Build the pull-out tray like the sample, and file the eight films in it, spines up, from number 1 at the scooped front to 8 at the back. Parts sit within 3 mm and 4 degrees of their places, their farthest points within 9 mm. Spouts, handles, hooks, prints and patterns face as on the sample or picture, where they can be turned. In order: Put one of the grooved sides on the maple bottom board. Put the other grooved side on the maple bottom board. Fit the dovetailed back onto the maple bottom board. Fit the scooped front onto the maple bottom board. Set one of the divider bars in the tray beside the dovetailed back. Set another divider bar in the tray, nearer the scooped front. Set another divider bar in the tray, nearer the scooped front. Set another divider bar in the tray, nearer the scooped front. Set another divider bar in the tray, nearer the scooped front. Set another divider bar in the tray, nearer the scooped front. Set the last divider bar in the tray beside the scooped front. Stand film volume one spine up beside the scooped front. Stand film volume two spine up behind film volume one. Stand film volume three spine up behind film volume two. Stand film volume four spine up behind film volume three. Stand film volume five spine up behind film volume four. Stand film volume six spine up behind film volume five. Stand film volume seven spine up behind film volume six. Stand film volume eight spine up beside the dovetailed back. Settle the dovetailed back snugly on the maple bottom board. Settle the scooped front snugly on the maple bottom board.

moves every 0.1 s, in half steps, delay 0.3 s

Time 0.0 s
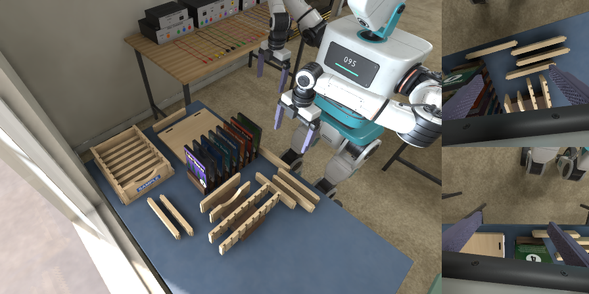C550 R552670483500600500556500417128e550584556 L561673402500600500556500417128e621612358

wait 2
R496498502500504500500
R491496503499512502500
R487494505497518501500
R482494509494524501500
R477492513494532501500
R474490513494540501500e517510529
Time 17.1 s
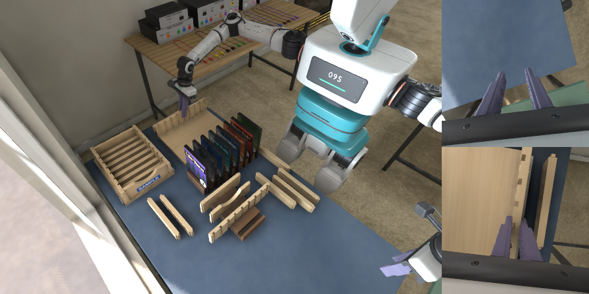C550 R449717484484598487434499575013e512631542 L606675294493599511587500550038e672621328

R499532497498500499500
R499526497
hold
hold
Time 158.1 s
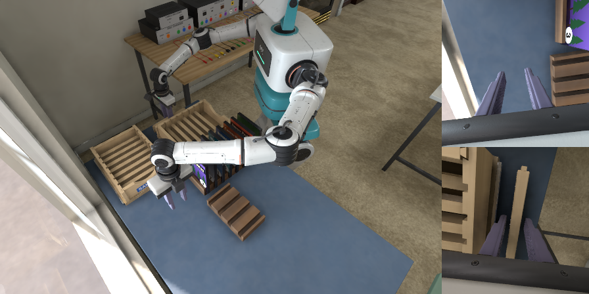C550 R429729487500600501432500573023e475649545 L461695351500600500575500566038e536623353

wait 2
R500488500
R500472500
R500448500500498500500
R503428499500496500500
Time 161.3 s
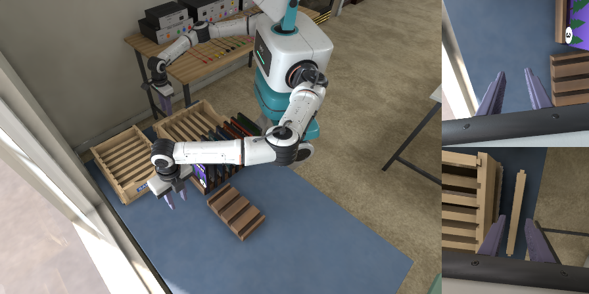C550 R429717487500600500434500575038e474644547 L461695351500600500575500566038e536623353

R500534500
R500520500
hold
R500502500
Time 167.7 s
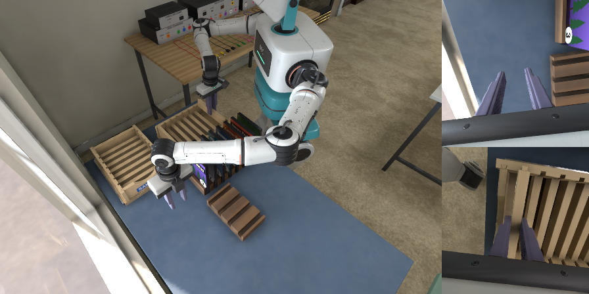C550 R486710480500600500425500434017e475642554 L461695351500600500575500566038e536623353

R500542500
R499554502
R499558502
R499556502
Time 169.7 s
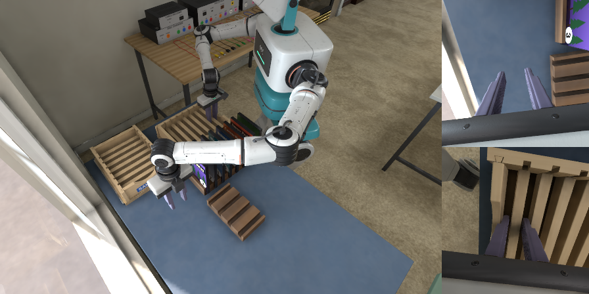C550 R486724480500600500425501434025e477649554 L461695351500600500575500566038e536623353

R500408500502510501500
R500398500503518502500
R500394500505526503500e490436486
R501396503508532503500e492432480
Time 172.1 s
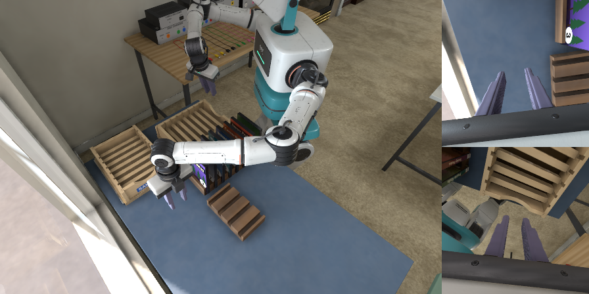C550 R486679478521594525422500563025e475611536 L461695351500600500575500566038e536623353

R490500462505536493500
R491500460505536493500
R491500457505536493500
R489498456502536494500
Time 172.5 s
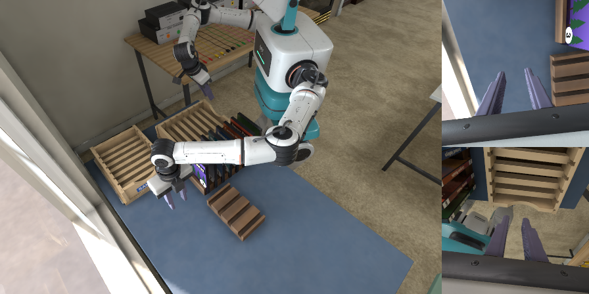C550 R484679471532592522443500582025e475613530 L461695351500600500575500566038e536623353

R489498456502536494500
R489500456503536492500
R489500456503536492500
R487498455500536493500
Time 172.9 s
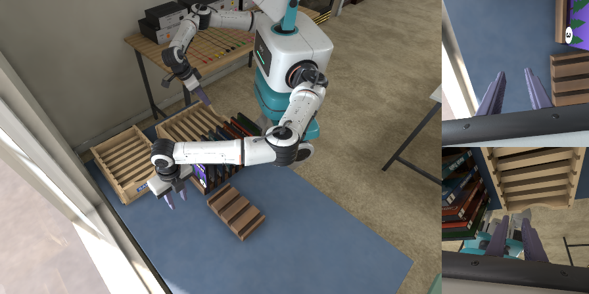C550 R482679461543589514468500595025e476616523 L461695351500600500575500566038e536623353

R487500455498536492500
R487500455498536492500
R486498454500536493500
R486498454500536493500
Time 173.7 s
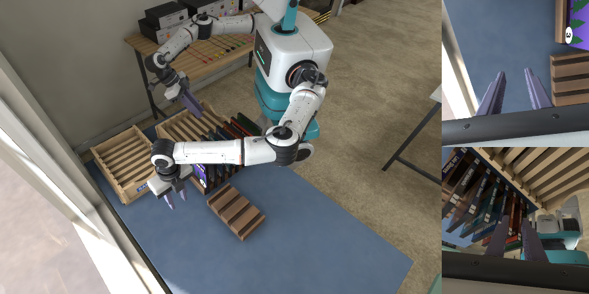C550 R476678441555582487524499597025e478622514 L461695351500600500575500566038e536623353

R488498465496536492500
R489498470496536492500
R491498474495536494500
R490500479495536494500
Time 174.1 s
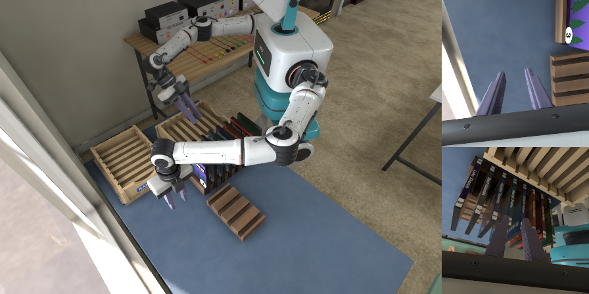C550 R473678432554578469550500587025e477624517 L461695351500600500575500566038e536623353

R493502485495530494500
R495506489495524497500
R497514493497516498500
R499520497498508499500
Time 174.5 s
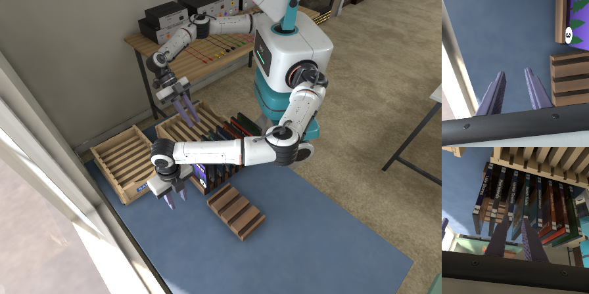C550 R471678427548574453570500571025e474625525 L461695351500600500575500566038e536623353

R498516499
hold
R500500500500500500500
hold
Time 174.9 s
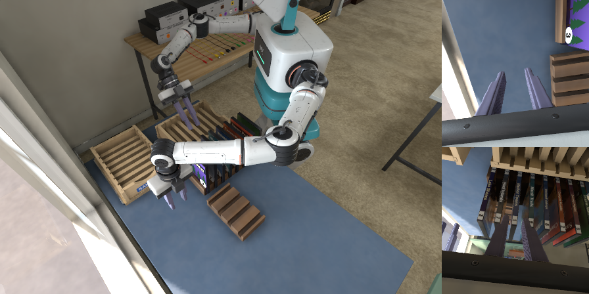C550 R471681426544573448576500565025e474627529 L461695351500600500575500566038e536623353

R503500499
R506506495
R511516488500502500500
R521530476
R530542467
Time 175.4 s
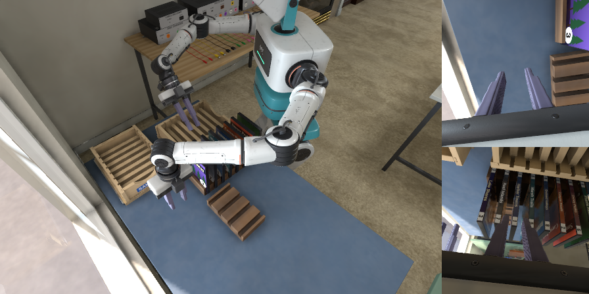C550 R472682426544573448576500565025e474627529 L461695351500600500575500566038e536623353

R531548465
R530548467
R527546468
R526542469
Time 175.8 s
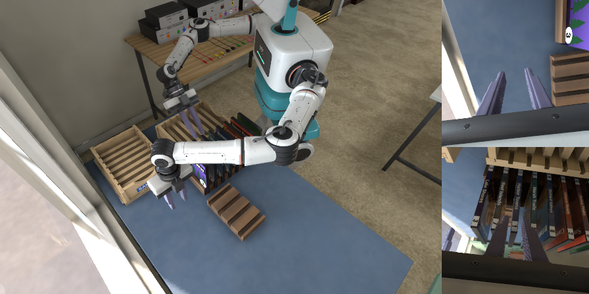C550 R477690419544573448576500564025e474631524 L461695351500600500575500566038e536623353

R524540473
R521538476
R518528478
R510520485
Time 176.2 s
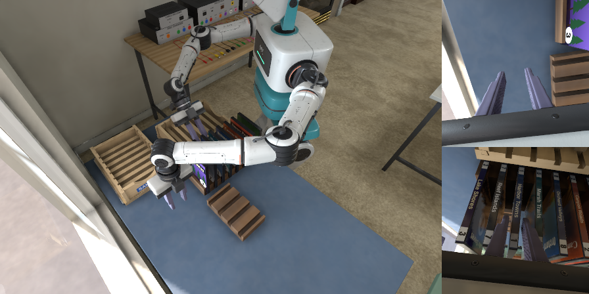C550 R483700413544573448576500564025e476636518 L461695351500600500575500566038e536623353

R506510492
hold
R500500500
R499500502500500500485
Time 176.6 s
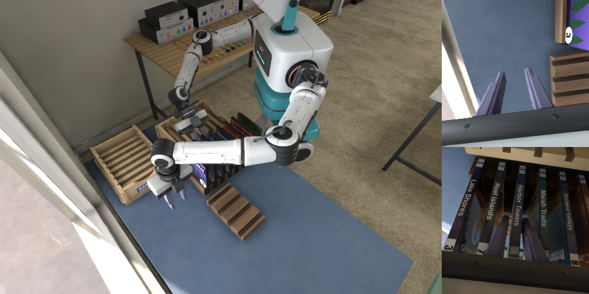C550 R486705409544573448577500564025e478639515 L461695351500600500575500566038e536623353

hold
hold
hold
hold
hold
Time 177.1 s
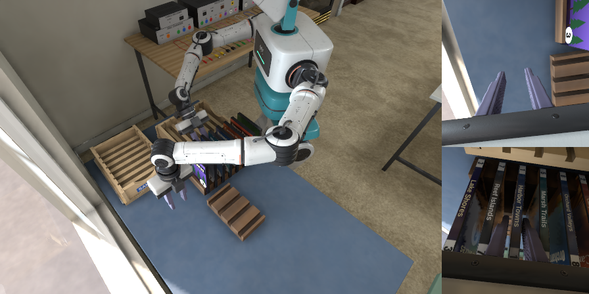C550 R486705409544573448577500564025e478639515 L461695351500600500575500566038e536623353

hold
R500500500500500500496
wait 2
R500488500
R500472500
R500448500
R499426502
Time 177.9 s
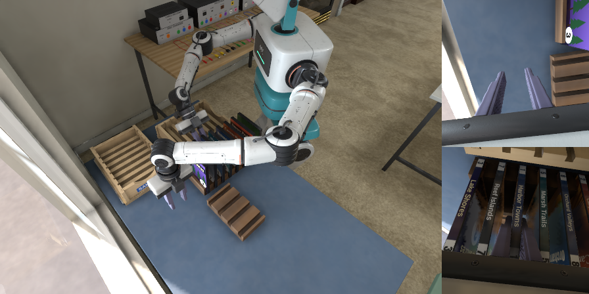C550 R486705409544573448577500564014e477639515 L461695351500600500575500566038e536623353

R492406509
R485400519
R471406536
R457420553
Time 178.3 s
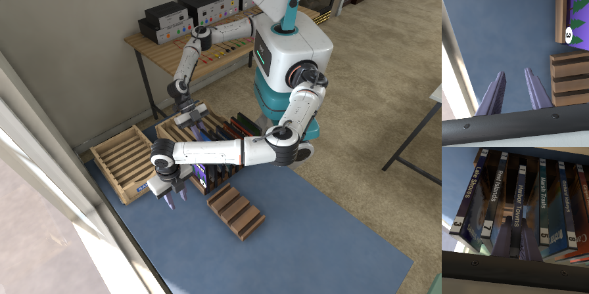C550 R486691410544573448577500564014e476629517 L461695351500600500575500566038e536623353

R444442568
R437464578
R443482587502496501500
R456496596503492502500
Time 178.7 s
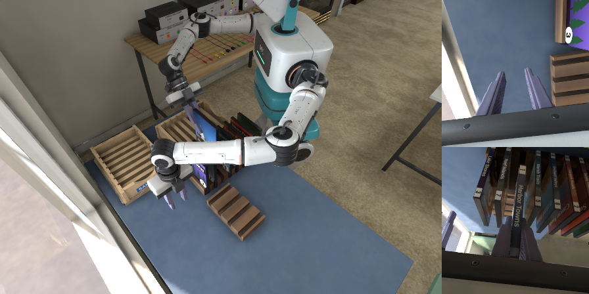C550 R478672419544573448577500564014e474621526 L461695351500600500575500566038e536623353

R475502607505488503500
R491502612507484505500
R505502613507478507500
R518504612509474508500
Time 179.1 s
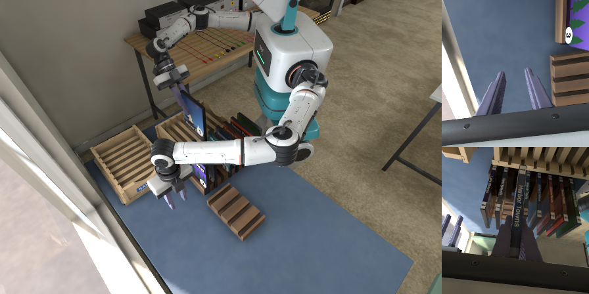C550 R466669439545574450574500567014e473620541 L461695351500600500575500566038e536623353

R534504609510470510500
R548502603509468511500
R563502592509466511500
R570502578510466514500
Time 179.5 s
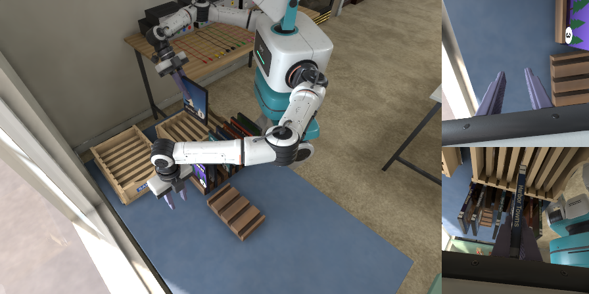C550 R469669464547580462562501579014e475618556 L461695351500600500575500566038e536623353

R562502562509466516500
R546502546507464515500
R525502527505464513500
R510502514505466513500
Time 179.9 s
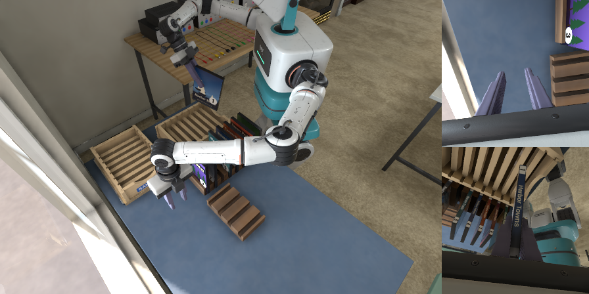C550 R482670484545587479540501591014e480614568 L461695351500600500575500566038e536623353

R501502506504466515500
R498502503501466516500e498482479
R495500504499466516500
R495502504499466516500
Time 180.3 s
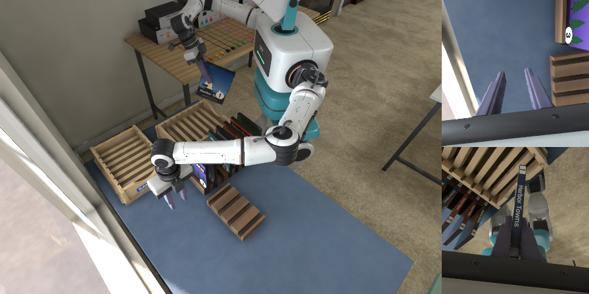C550 R487670489539592495515500599014e479612565 L461695351500600500575500566038e536623353

R496502502499466516500
R496500499497466515500
R494500501497466515500
R494500501494468515500
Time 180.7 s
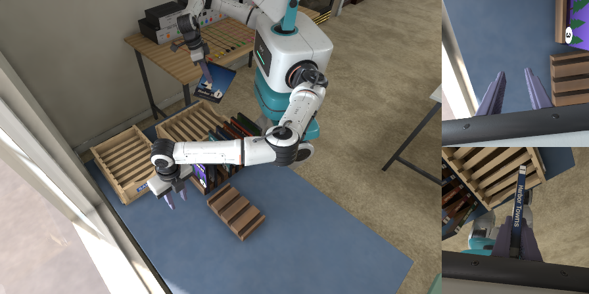C550 R486671490527596503488500599014e479609562 L461695351500600500575500566038e536623353

R496500499494468515500
R496500499493466514500
R497500498493466514500
R497500498491466513500
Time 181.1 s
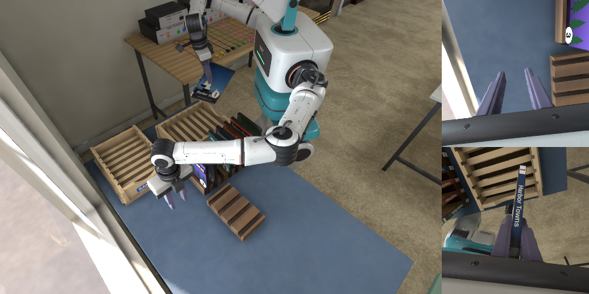C550 R485671490514599505463500593014e479608562 L461695351500600500575500566038e536623353

R497500498492466512500
R497500498490466510500
R495500497488466511500
R498500496488468511500
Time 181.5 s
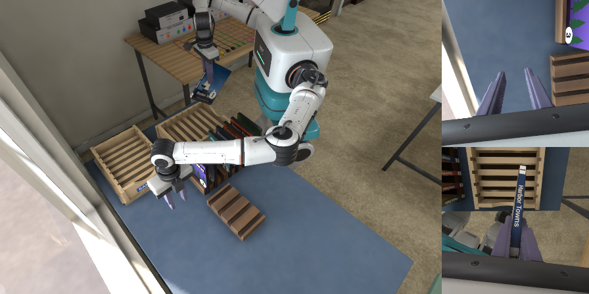C550 R484671490502600501439500579014e480608564 L461695351500600500575500566038e536623353

R498498496488468511500e510506528
R498498496487466508500
R499498494485466507500
R499500494485466507500
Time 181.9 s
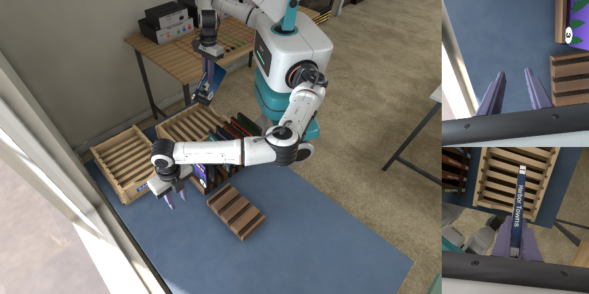C550 R483671489494599492421500561014e481610570 L461695351500600500575500566038e536623353

R501500496485466507500
R501498496485466504500
R501498496485468504500
R503498495485468504500
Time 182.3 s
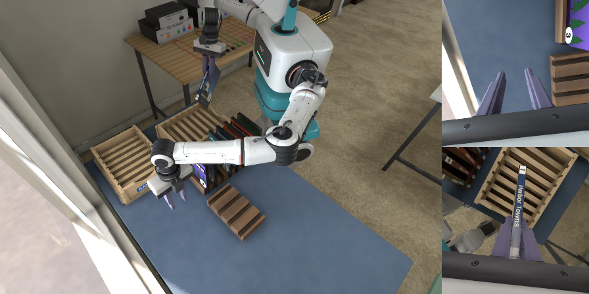C550 R483671488492597479407500538014e484615577 L461695351500600500575500566038e536623353

R503498495483466503500
R503498495483466500500
R503498495484466499500
R503498495484466499500e516518523
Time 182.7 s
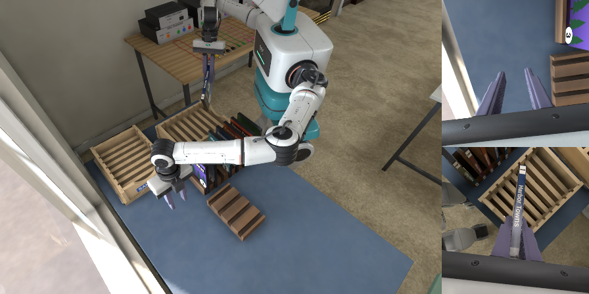C550 R483670487495594466401500513014e488621585 L461695351500600500575500566038e536623353

R505496496484466499500
R507496497484466499500
R507498497485466497500
R506498499485466494500
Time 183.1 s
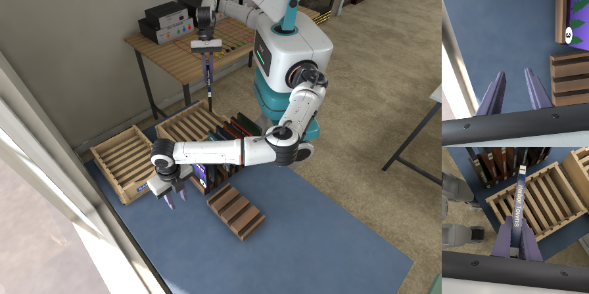C550 R484670486507589454401501487014e491625590 L461695351500600500575500566038e536623353

R506498499485466494500
R506498499485466494500
R508498498487468494500
R507500500488470492500
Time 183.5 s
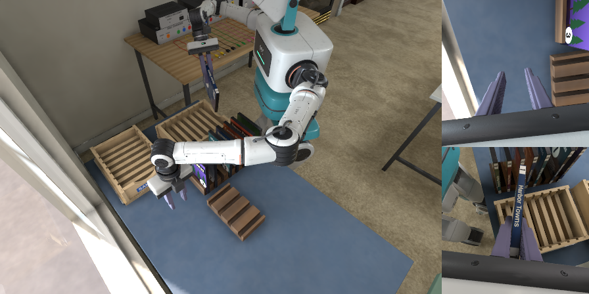C550 R485669485523582448408501461014e492631591 L461695351500600500575500566038e536623353

R503500499493482495500
hold
hold
R502500501500500500500
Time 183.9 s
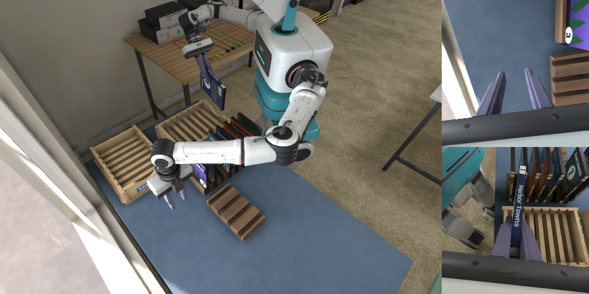C550 R487669485539575447419500441014e490634588 L461695351500600500575500566038e536623353

R500502500498498499500
R503520499497492498500
R504540501495486497500
R502560501495490497500
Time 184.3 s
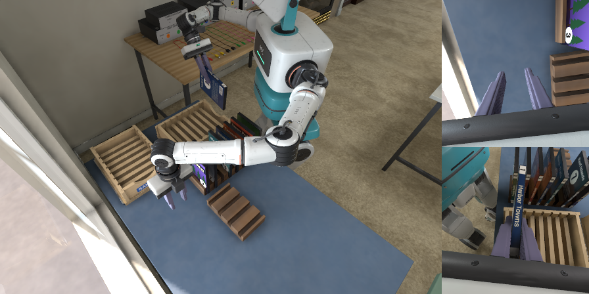C550 R487669485539575447420500440014e490635588 L461695351500600500575500566038e536623353

R500568500498496499500
R502556501e503514499
R502534501
R499516502500500500500
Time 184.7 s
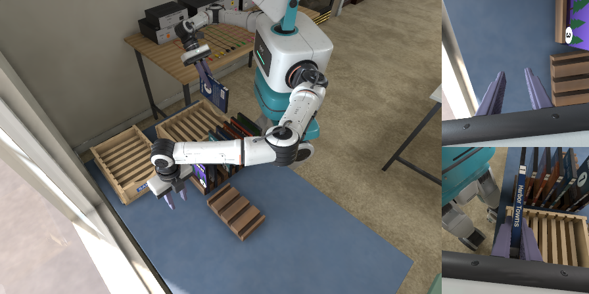C550 R487680485545573448424500434014e490641587 L461695351500600500575500566038e536623353

hold
hold
hold
R498506499
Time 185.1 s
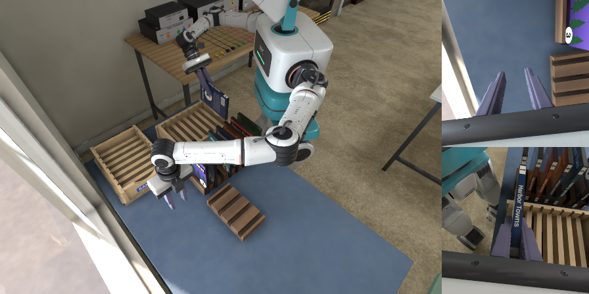C550 R487686485545573448425500434014e490642587 L461695351500600500575500566038e536623353

R498514499
R501518498
R502518497
R502520497
R501522498498500499500
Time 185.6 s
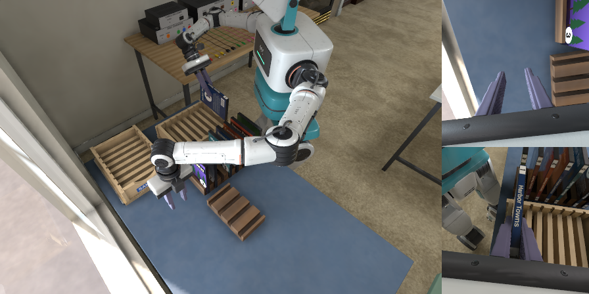C550 R487688485545573448425500434014e490643587 L461695351500600500575500566038e536623353

R499522502
R498522503498500499500
R499520502498500499500
R499518502498500499500
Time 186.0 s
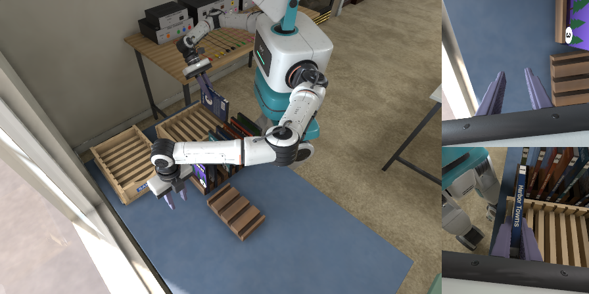C550 R488693485546572448425500434014e491645587 L461695351500600500575500566038e536623353

R499518502
R499516502
R498508499
hold
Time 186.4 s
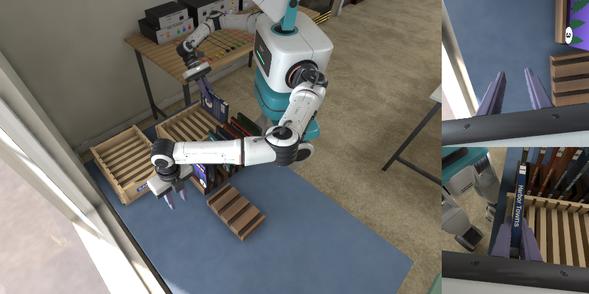C550 R487698485546571447425500434014e491647587 L461695351500600500575500566038e536623353

R500500500
hold
R502502501498500499500
R500508500
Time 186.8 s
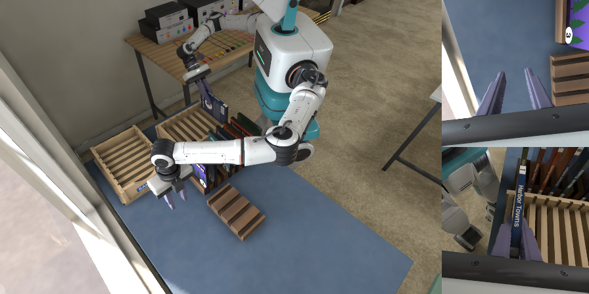C550 R487699485546571447425500434014e491648587 L461695351500600500575500566038e536623353

R499516502498500499500
R498526503498500496500
R498534503497500498500
R499530502497500498500
R500520500498500499510
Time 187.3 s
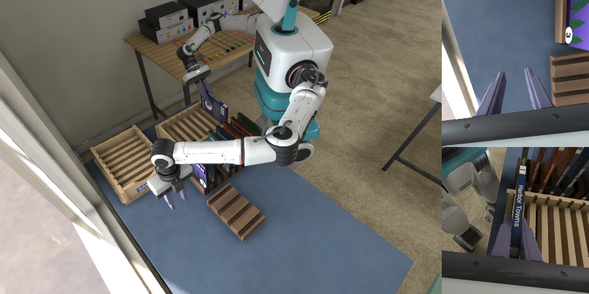C550 R487702485547570446425500434014e492650587 L461695351500600500575500566038e536623353

R500510500500500500504
R500504500
hold
hold
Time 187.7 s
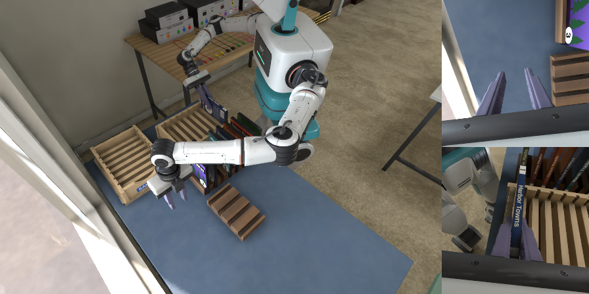C550 R487708486548568445425500434014e493652587 L461695351500600500575500566038e536623353

hold
hold
hold
R500488500
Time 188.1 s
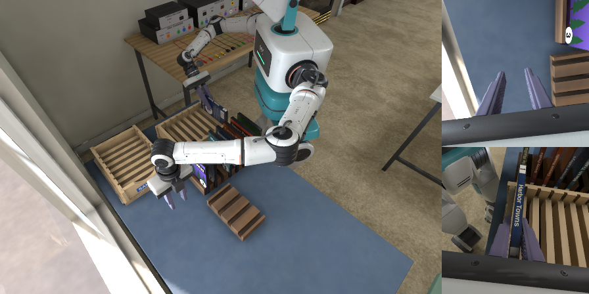C550 R487708486548568445425500434018e493652587 L461695351500600500575500566038e536623353

R500472500
R498450499
R500428500e494466505
R500410500
R498402499502504501507
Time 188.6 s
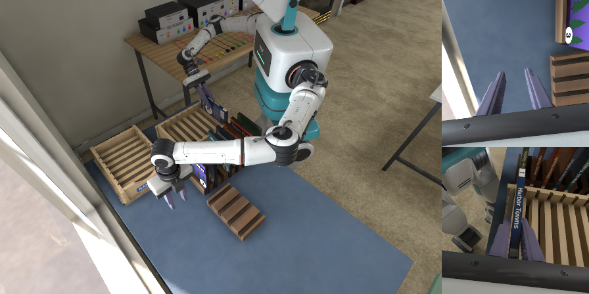C550 R487704486548569445425500434018e492650587 L461695351500600500575500566038e536623353

R498418499505512503500
R497440498507518505500
R494466498510524507500
R492486497512530508500
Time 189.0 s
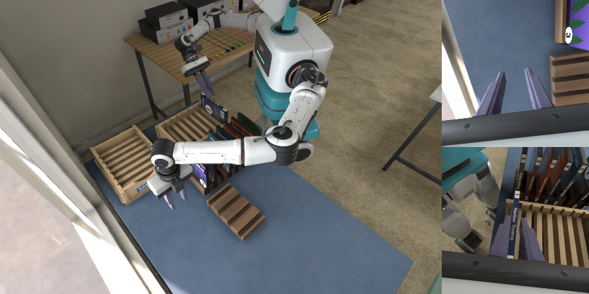C550 R486684486546570445423500436018e492641589 L461695351500600500575500566038e536623353

R493500495513532506500
R493502495514534507500
R493502495515534506500
R496504495517534504500
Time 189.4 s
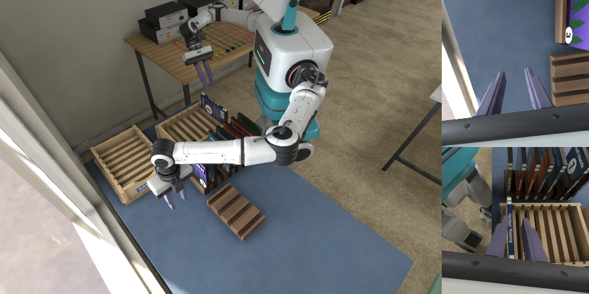C550 R485678485530577443412500453025e494636592 L461695351500600500575500566038e536623353

R496504495517532504500
R496502492515532503500e484474484
R497502491516534501500
R498502492516534501500
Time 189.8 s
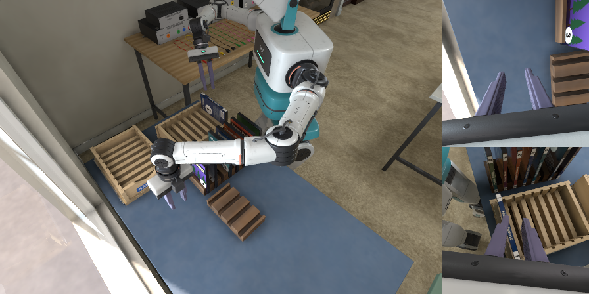C550 R484678484512584448403500477025e492632591 L461695351500600500575500566038e536623353

R498502489517534500500
R501502488517534500500
R500502486516534499500
R502502487515534496500
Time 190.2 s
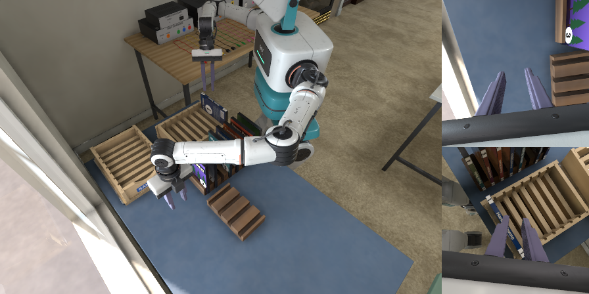C550 R484679482499590457400500502025e487626584 L461695351500600500575500566038e536623353

R502502487516534494500
R504502483516534494500
R505502482516534494500e479470439
R504500483515532493500
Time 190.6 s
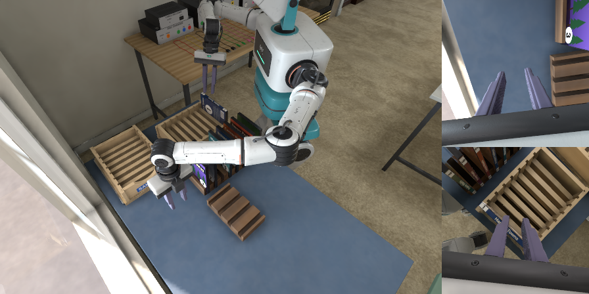C550 R484679479491595470404500528025e480621572 L461695351500600500575500566038e536623353

R505500482513532492500
R505500482513534492500
R506500480514534490500
R508500481512532489500
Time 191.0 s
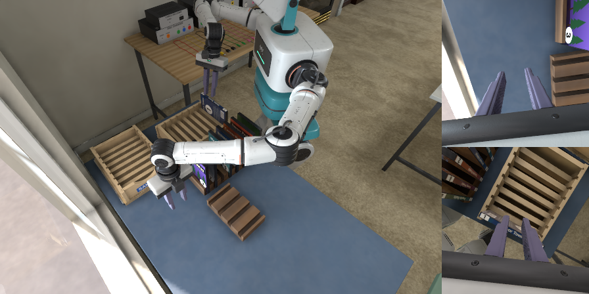C550 R485679475490598484414500552025e476615558 L461695351500600500575500566038e536623353

R508502481511532488500
R508502481511534488500
R509500480511534488500
R509498480509532487500
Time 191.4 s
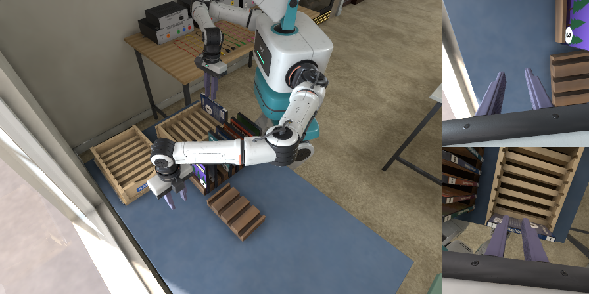C550 R486680471496600496430500572025e475613546 L461695351500600500575500566038e536623353

R508500478507532486500
R509500477507532486500
R510500478505534486500
R510500478505534486500
